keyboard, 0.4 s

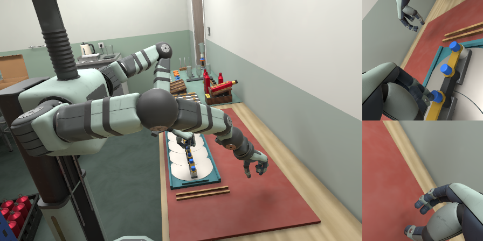R 199 538 657, 0 100 0, 93 0 36, 29, tips 12 18 105, 20 60 105, 6 60 105, -9 34 55. L -23 551 855, 15 99 -7, -90 16 40, 0, tips 18 -37 68, 15 -37 104, 5 -36 62, -9 -34 55. Base. Camera 1434, -4 43 90, 99 10 0

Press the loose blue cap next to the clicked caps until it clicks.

L> a3 r15 w37 index 0 -1 0
